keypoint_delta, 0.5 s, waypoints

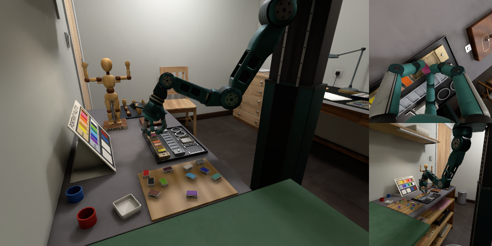R -146 368 829, -14 94 32, 62 -17 76, 16, tips 0 -22 152, 6 4 147, -17 10 152. Base. Camera 1215, 0 37 93, 100 1 0

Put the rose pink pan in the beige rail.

R500509498511497512494502489t500509496i500500500m510494495 B500500500
